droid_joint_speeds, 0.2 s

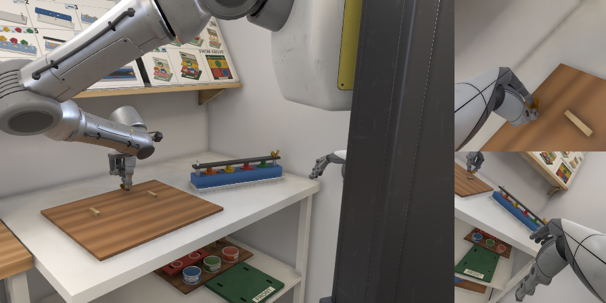R joints -34 13 -29 133 -4 -41 1, 357 -159 62, 31 12 -94, 88 33 33, 104, tips 9 -10 133, 25 112 135, 7 113 135, -11 113 131. L joints 18 61 -53 104 14 -54 78, 577 404 40, 0 0 -100, -97 -25 0, 3, tips 16 -37 134, 17 -65 135, 7 -47 77, -11 -43 69. Torso joints 903. Base. Camera -485 400 415, 93 -27 -25, -28 -96 2

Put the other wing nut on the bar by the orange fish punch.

[0.01, 0.00, 0.00, 0.01, 0.00, -0.02, 0.00, 0.00, 0.000, 0.000, 0.000, 0.000, 0.000, 0.000, 0.000, 0.000, 0.000, 0.000, 0.000, 0.000, 0.24, 0.28, -0.15, 0.37, 0.30, 0.11, -0.33, 1.00, 0.001, -0.005, -0.003, 0.000, 0.000, 0.000, 0.000, -0.001, -0.011, 0.000, 0.000, -0.014, -0.005, 0.000, 0.000, 0.00]
